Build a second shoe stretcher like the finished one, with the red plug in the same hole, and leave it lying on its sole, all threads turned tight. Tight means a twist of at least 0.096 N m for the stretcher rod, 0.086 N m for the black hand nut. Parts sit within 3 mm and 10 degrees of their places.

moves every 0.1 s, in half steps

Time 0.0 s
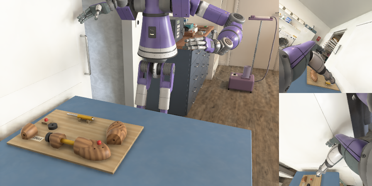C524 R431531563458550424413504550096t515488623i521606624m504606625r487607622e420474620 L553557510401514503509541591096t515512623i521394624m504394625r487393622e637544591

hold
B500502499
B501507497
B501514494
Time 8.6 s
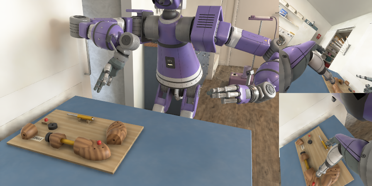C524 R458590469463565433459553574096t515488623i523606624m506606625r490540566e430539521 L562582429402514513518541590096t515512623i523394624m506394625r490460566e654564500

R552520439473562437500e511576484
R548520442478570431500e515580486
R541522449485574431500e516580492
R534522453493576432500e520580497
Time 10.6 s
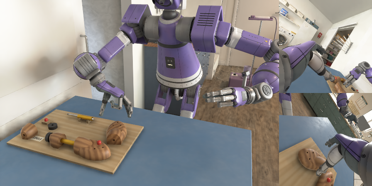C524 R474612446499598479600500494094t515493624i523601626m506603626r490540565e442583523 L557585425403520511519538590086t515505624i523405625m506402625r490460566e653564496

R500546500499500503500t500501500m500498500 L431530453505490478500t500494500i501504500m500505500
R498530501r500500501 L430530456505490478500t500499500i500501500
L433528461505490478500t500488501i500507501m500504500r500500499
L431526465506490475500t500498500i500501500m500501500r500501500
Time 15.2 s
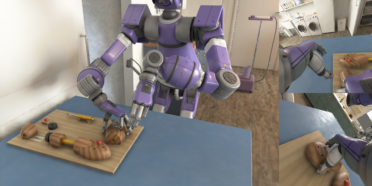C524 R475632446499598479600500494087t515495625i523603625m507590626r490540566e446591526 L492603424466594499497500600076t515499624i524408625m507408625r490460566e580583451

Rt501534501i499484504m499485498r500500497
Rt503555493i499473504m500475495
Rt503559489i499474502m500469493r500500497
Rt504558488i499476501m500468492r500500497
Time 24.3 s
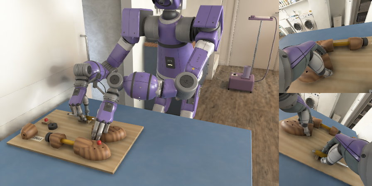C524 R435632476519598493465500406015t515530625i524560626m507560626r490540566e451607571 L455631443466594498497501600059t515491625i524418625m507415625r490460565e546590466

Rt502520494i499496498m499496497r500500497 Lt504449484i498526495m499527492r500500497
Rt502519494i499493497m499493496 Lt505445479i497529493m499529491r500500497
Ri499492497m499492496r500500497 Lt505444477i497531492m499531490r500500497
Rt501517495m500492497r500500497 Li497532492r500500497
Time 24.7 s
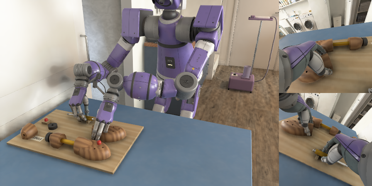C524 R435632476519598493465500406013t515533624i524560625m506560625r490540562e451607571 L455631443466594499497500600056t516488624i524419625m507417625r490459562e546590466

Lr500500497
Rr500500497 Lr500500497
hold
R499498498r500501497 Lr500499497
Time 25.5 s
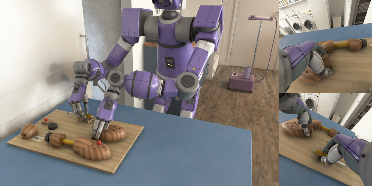C524 R435628476519598492465500407013t515533624i524560625m507560625r490541557e450607571 L455629443466594499498500600055t515489624i524419625m508417625r490458557e547590465

R522460479495506508500 L520470483504518502500
R538458462493510511500t502517494r500501499 L525474475504526502500
R554458447489514516500 L530476469507532503500
R563458439485518521500 L532476468507534503500e563480461
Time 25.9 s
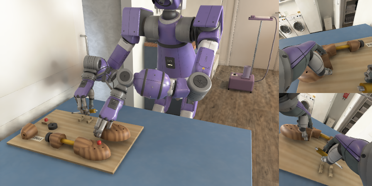C524 R444619466508598484457489410012t515533624i524560625m507560626r490543556e453609563 L461623438465593511519496598055t515489624i524419625m508417625r490458556e557588459

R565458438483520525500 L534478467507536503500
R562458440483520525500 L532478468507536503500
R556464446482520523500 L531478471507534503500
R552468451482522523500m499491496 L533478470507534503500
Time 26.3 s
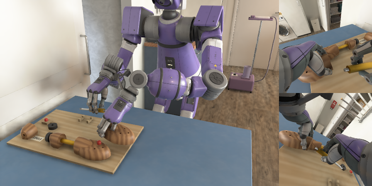C524 R455611455489596473448471419012t515533624i524560625m507560626r490543556e463613550 L467619433467591523542493591055t515489624i524419625m508417625r490458556e569583452

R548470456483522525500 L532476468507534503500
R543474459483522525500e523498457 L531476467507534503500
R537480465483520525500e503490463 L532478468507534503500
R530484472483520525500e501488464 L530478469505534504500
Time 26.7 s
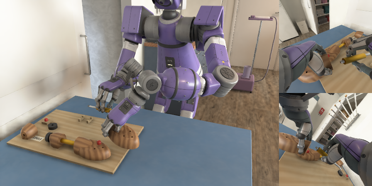C524 R465605445465586463443449435012t516534624i524560625m506560625r490543556e470613540 L475613425472589537566490574055t515489624i524419625m508417625r490458556e576578448

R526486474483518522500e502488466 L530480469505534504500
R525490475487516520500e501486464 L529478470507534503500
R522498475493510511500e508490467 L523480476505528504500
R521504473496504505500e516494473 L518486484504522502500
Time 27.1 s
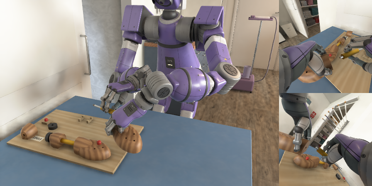C524 R469603440451578461444438446012t516533624i524560625m506560625r490543556e471611533 L481610420478586545580490559055t515489624i524419625m508417625r490458556e577574446

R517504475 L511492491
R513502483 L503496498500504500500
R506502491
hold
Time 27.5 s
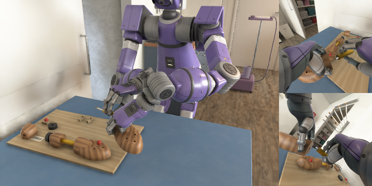C524 R472604435451577460444437446012t516533624i524560625m506560625r490543556e474610529 L482609419480586547584490554055t515489624i524419625m508417625r490458556e576574446

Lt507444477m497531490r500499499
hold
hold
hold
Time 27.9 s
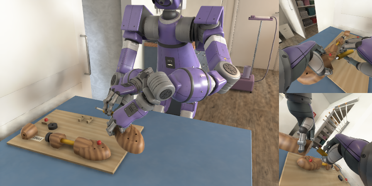C524 R472604435451577460444437446012t516533624i524560625m506560625r490543556e474610529 L482609419480586547584489554055t517489624i523419625m505417625r490457555e576574446

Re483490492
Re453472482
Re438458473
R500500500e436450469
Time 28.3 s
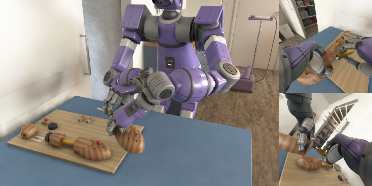C524 R472604435451577460444436446012t516533624i524560625m506560625r490543556e466605526 L482609419480586547584489554055t517489624i523420625m504418625r490457555e576574446

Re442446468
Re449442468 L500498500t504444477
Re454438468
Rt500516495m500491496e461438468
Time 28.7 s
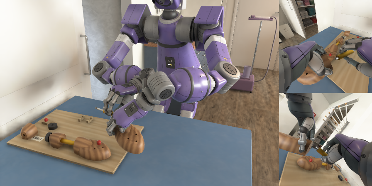C524 R472604435451577460444436447012t516533624i524560625m506560625r490543556e454593519 L482609419480586547584489554055t517489624i523420625m504418625r490457555e576574446

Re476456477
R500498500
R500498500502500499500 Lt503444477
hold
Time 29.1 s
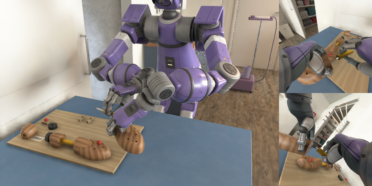C524 R472604435451578460444437446012t516533624i524560625m507560625r490543556e451587516 L482609419480586547584489554055t515489624i523420625m504417625r490457555e576574446

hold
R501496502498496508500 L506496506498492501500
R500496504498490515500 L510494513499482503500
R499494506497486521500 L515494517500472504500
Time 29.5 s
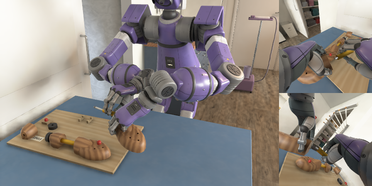C524 R471604436448574458450433445012t516533624i524560625m507560625r490543556e450587517 L483608420477586546580490559055t514489624i523420625m504417625r490457555e580575446

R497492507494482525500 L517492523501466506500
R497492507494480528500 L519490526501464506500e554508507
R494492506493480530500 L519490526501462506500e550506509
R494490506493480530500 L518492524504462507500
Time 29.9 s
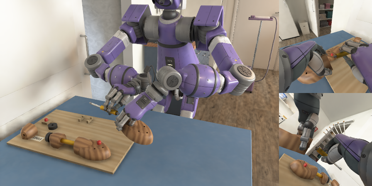C524 R470601436440558445476421443012t516533624i524560625m507559625r490543556e444585521 L487606426459584536559493581055t514489624i523420625m504417625r490457555e592577448

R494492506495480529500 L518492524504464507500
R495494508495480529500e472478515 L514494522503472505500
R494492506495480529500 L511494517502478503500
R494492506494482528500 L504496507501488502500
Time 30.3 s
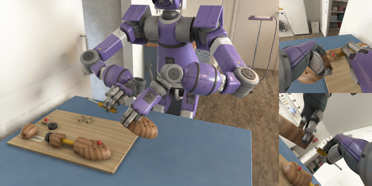C524 R469599437438542434503417445012t516533624i524560625m507559625r490543556e438580525 L489605430449581529542494591055t514489624i523420625m504417625r490457555e597580451

R496494505494482525500 L501498502
R503498501497486521500
R511500498498490515500
R517504494498494508500
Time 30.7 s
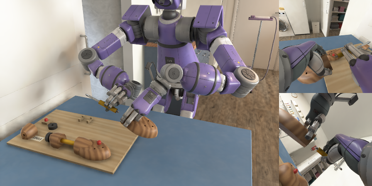C524 R470598437440531427520417448012t516533624i524560625m507559625r490543556e436578527 L489605430449581529541494591055t514489624i523420625m504417625r490457555e597581451

R517506494
R511504495
hold
hold
hold
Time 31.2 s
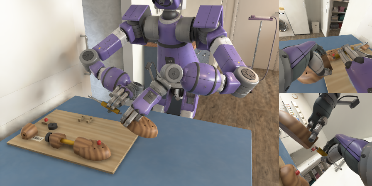C524 R472599436440530426520417449012t516533624i524560625m507559625r490543556e437579525 L489605430449581529541494591055t514489624i523420625m504417625r490457555e597580451

R507500500
R513502499499500498500
R515504498
R513504499499500498500e508500490 Lt504444478m501530490
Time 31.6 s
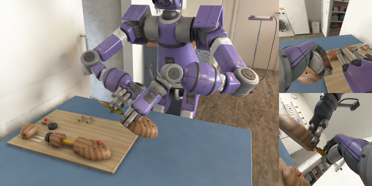C524 R475600436440531426520416449012t516533624i524560625m507559625r490543556e439580524 L489605430449581529541494591055t514489624i523420625m504417625r490457555e597580451

R509504499
R506502499
R504502500
hold
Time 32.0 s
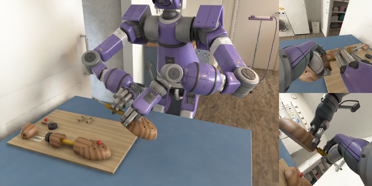C524 R476600436440531426519416449012t516533624i524560625m507559625r490543556e440580523 L489605430449581529541494591055t510488624i524421625m506417625r490457555e597580451

R501500497 Lt509444478i497530492
hold
R500498500
R501496502 Lt510444478m499531490
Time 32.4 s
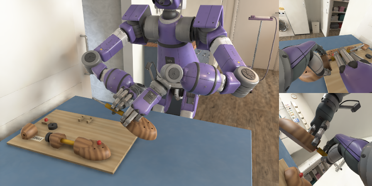C524 R476600435440531426519416449012t516533624i524560625m507559625r490543556e440581523 L489605430449581529541494591055t510488624i523420625m506417625r490457555e597580451

hold
R501498502
R502500503
R502502503 Lt510444478
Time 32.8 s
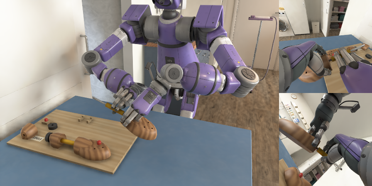C524 R476600436440531426519416449012t516533624i524560625m507559625r490543556e440581523 L489605430449581529541494591055t512488624i523420625m506417626r490457555e597580451

hold
R499502498
hold
R499500498
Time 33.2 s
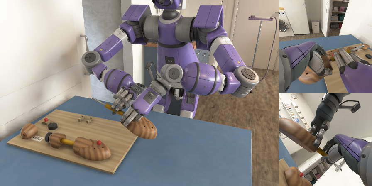C524 R476600435440531426519416449012t516533624i524560625m507559625r490543556e440581523 L489605430449581529541494591055t515489624i523420625m506418626r490457555e597580451

Rt499516494i499494498m499491495
R501498497
R502498499
R504498500
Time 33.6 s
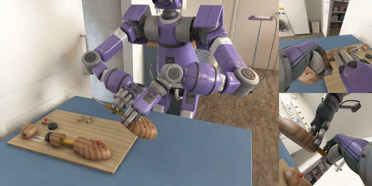C524 R476600435440531426519416449012t516533624i524559625m506559624r490543556e440581523 L489605430449581529541494591055t515489624i523420625m506418626r490457555e597580451

R504500502
hold
hold
hold
R502498499501498502500
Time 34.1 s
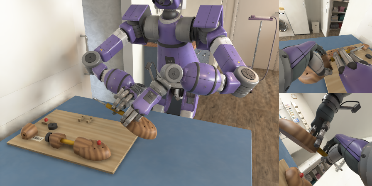C524 R477600435440531426520416449012t516533624i524559625m506559624r490543556e440581523 L489605430449581529541494591055t515489624i523420625m506418626r490457555e597580451

R503498498503498505500
R503498498504500507500
R505498497504500507500
R505498497509502504500m500493497
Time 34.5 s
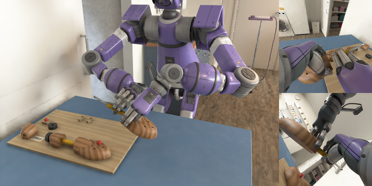C524 R477600435439531427523419447011t515533624i524559625m506559624r490543556e440580522 L489605430449581529541494591055t516489624i523420625m506418626r490457555e597580451

R503496498516506499500
R502496499522510493500
R501496497527512490500e504488483
R502496496529512489500
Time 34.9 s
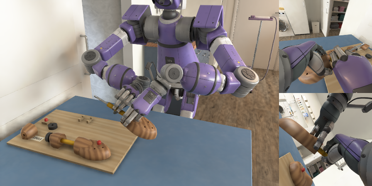C524 R477600434436546438515429432010t515534624i524558624m507559624r490543556e441579520 L489605430449581529542494591055t516489624i523420625m506418626r490457555e597580451

R502494496529514486500
R501494497529514486500 Lt505444477
R501496497529514489500e513486475
R502496499525512491500
